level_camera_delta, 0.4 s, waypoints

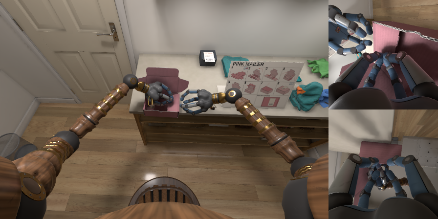R 120 768 519, -83 52 18, -47 -51 -72, 39, tips 0 -32 177, 28 0 176, 0 27 176, -28 0 176. L 38 782 563, 77 63 4, -41 55 -73, 2, tips 0 11 178, 9 0 179, -1 -11 179, -10 1 179. Base. Head 0 58. Camera 1678, 0 85 53, 100 0 0

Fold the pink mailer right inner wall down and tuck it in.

R495507517495498504510t500497502i507500502m500507502r493500502 L500501500499500500498t500489494i483500491m501518490r518499490 B500500500 E502500
